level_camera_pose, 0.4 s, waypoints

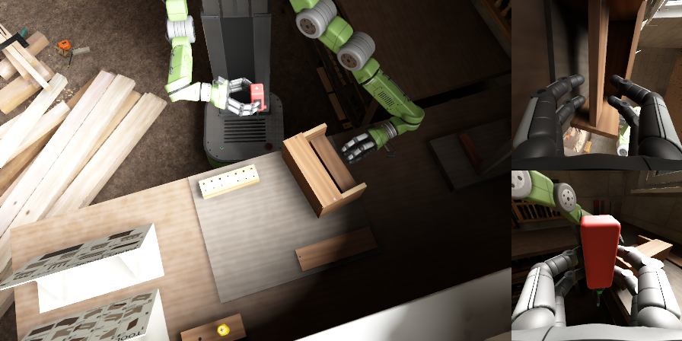R -24 1137 731, 99 16 -5, -5 0 -100, 35, tips 18 -22 144, 18 28 147, -18 28 147, -18 -22 144. L 303 1301 594, -85 28 -45, -25 -96 -13, 36, tips 18 26 147, 18 -26 146, -18 -26 146, -18 26 147. Base. Camera 2208, -2 92 38, 100 2 0
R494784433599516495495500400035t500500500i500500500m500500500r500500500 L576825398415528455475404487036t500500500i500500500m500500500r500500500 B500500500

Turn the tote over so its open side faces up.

R494784433599516495495500400020t500536481i499445465m499446466r499548469 L566829393414528456475404488036
